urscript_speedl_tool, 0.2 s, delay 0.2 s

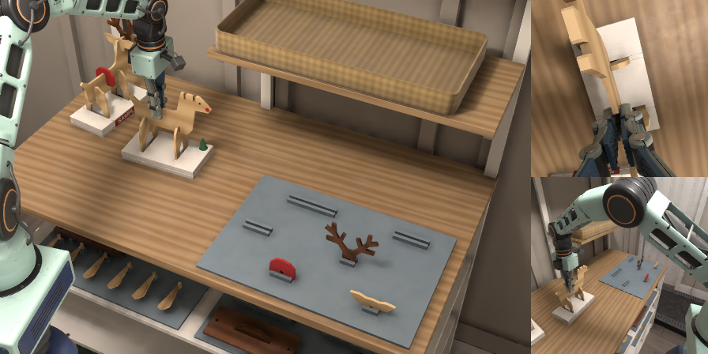R -253 1123 1502, 0 100 1, -40 1 -92, 5. Base. Camera 2085, 0 67 75, 100 0 0

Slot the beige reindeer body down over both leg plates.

speedl(in_tool([-0.001, -0.001, 0.023, 0.00, 0.00, 0.00]), a=5)
rq_move(255)
set_base([0.000, 0.000, 0.00])
